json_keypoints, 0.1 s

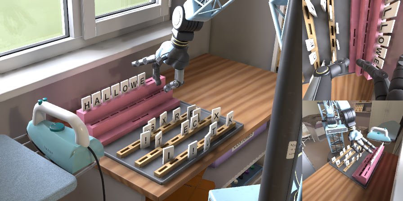R 822 190 164, 27 21 -94, 75 58 34, 18, tips 0 -21 176, 30 127 155, 0 21 178, -30 127 155. Camera -621 545 823, 88 -19 -44, -20 -98 2
{"arm": {"points": [790.2, 165.6, 277.2, 807.9, 179.5, 157.8, 836.3, 201.4, 170.6], "thumb": [0.0, -20.8, 175.6], "index": [30.3, 126.9, 154.9], "middle": [0.0, 20.6, 178.0], "ring": [-30.3, 126.9, 154.9]}}

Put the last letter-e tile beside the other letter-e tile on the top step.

{"arm": {"points": [745.9, 147.2, 260.6, 758.7, 157.8, 140.3, 787.8, 180.3, 151.5], "thumb": [0.0, -21.1, 175.4], "index": [30.3, 127.5, 154.3], "middle": [0.0, 20.7, 178.0], "ring": [-30.3, 127.5, 154.3]}}
